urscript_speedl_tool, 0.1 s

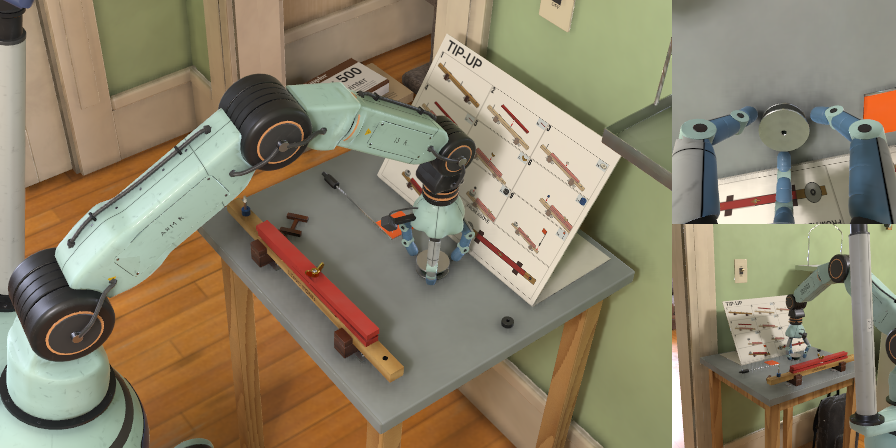R 174 1253 1253, 0 100 0, 16 1 99, 69, tips 0 -42 147, 36 21 146, -36 21 147. Base. Camera 1274, 0 68 73, 100 0 0

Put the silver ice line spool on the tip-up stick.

speedl(in_tool([0.008, 0.000, 0.006, 0.00, 0.00, 0.00]), a=5)
rq_move(132)
set_thumb([0.000, 0.000, 0.000])
set_index([0.000, 0.000, 0.000])
set_middle([0.000, 0.000, 0.000])
set_base([0.000, 0.000, 0.00])
